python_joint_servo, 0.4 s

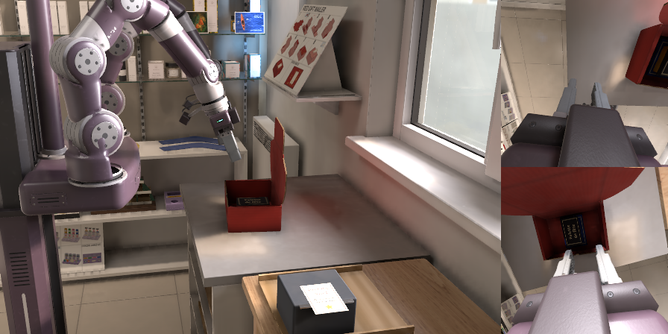R joints -29 -8 38 108 -26 27 57, 399 -54 199, 35 -4 -94, -11 -99 0, 40. L joints 9 15 11 122 7 23 -23, 410 236 161, 17 -2 -98, -13 -99 0, 30. Torso joints 686. Base. Camera 178 -1361 598, 19 93 -31, 98 -20 1
right.servo_j([-0.503, -0.139, 0.664, 1.881, -0.457, 0.474, 0.996])
right.gripper.move(0.040)
left.servo_j([0.163, 0.256, 0.185, 2.136, 0.125, 0.398, -0.400])
left.gripper.move(0.030)
torso.move(0.686)
base.move(0.000, 0.000, 0.000)

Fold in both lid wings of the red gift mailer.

right.servo_j([-0.516, -0.069, 0.468, 1.940, -0.480, 0.538, 0.498])
right.gripper.move(0.020)
left.servo_j([0.177, 0.259, 0.241, 1.977, 0.392, 0.497, -1.209])
left.gripper.move(0.050)
